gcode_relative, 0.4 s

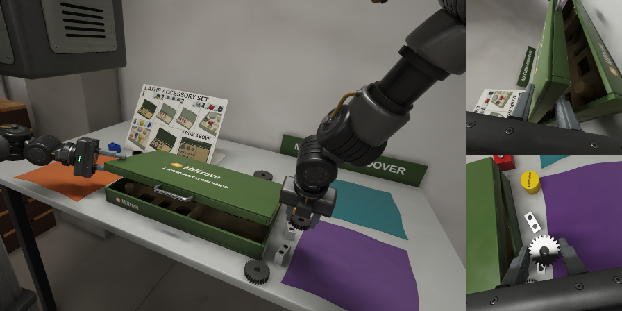R 255 -535 109, 37 -6 -93, -16 -99 0, 47. L 336 13 110, 35 -92 -17, -25 9 -96, 33. Base. Camera -266 -445 491, 89 16 -42, 22 -97 10

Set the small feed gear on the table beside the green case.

T1 G91 G1 X-78.3 Y15.9 Z-23.9 A0.0 B0.0 C0.0 S40.2
T2 G91 G1 X0.0 Y0.0 Z0.0 A0.0 B0.0 C0.0 S32.8
